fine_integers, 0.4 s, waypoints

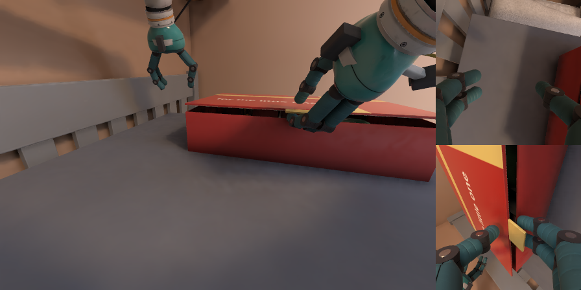R 511 -78 907, 74 30 -61, -65 10 -75, 21, tips 0 -20 146, 12 18 147, -12 18 147. L 741 209 926, 43 0 -90, -1 -100 0, 65, tips 0 42 146, 12 -40 147, -12 -40 147. Base. Head 8 22. Camera 190 13 965, 92 13 -37, 14 -99 0
51116,-7774,90709,-16267,15706,-4591,2083,0,-1953,14571,1152,1833,14687,-1152,1846,14657,74134,20944,92611,-30622,99,-6933,6533,0,4199,14576,1152,-4043,14687,-1152,-4044,14687,0,0,0,1380,3838

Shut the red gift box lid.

51109,-7764,89863,-16264,15710,-4589,2066,0,-1965,14569,1152,1803,14680,-1152,1748,14665,74135,20946,92611,-30621,98,-6933,6581,0,4152,14573,1152,-4079,14689,-1151,-4081,14689,-4,0,0,1385,3836
